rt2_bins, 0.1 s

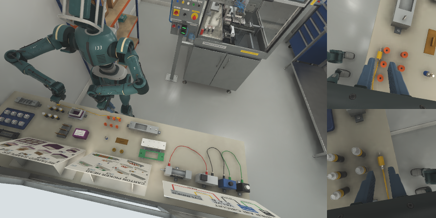R 377 -241 81, 0 -43 -90, -100 0 0, 27. L 379 191 134, -1 40 -92, 100 2 0, 27. Base. Camera 869 566 1099, -52 -1 -85, -19 98 10

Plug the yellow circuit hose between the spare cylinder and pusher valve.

0 128 128 127 128 128 128 193 128 128 128 128 128 128 193 128 128 128
